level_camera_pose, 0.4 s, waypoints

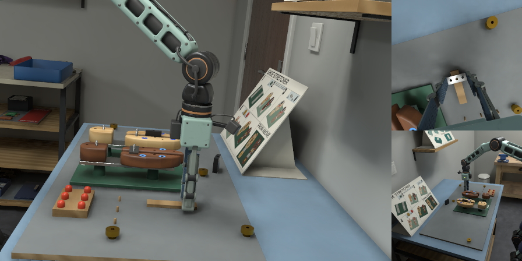R 23 388 932, 0 100 0, 8 0 -100, 53. Base. Camera 1229, 3 25 97, 99 -10 0
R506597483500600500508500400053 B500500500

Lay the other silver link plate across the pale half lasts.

R503585487500600500508500400042
